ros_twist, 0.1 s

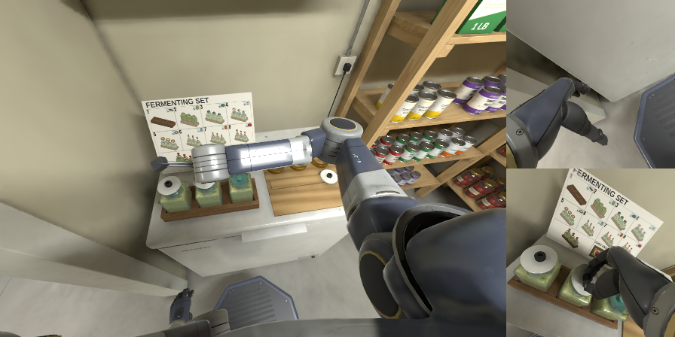R 463 51 1022, 4 21 -98, 99 -10 2, 14, tips 15 34 123, 23 62 125, 7 63 124, -10 43 56, -22 42 51. L 171 236 521, 0 0 -100, -100 1 0, 96, tips 15 12 123, 21 -106 124, 4 -106 125, -13 -107 122, -28 -104 102. Base. Head -14 52. Camera 106 -19 1482, 60 -15 -79, -25 -97 0

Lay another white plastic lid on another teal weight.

right_twist: {linear: {x: -0.002, y: -0.006, z: -0.010}, angular: {x: -0.22, y: 0.01, z: 0.00}}
right_gripper: {position: 0.000}
right_thumb: {thumb_x: 0.000, thumb_y: 0.000, thumb_z: 0.000}
right_index: {index_x: 0.000, index_y: 0.000, index_z: 0.000}
right_middle: {middle_x: 0.000, middle_y: 0.000, middle_z: 0.000}
right_ring: {ring_x: 0.000, ring_y: 0.000, ring_z: 0.000}
right_little: {little_x: 0.000, little_y: 0.000, little_z: 0.000}
left_twist: {linear: {x: 0.000, y: 0.000, z: 0.000}, angular: {x: 0.00, y: 0.00, z: 0.00}}
left_gripper: {position: 0.096}
left_thumb: {thumb_x: 0.000, thumb_y: 0.000, thumb_z: 0.000}
left_index: {index_x: 0.000, index_y: 0.000, index_z: 0.000}
left_middle: {middle_x: 0.000, middle_y: 0.000, middle_z: 0.000}
left_ring: {ring_x: 0.000, ring_y: 0.000, ring_z: 0.000}
left_little: {little_x: 0.000, little_y: 0.000, little_z: 0.000}
cmd_vel: {linear: {x: 0.000, y: 0.000}, angular: {z: 0.00}}
head: {pan: 0.00, tilt: 0.00}
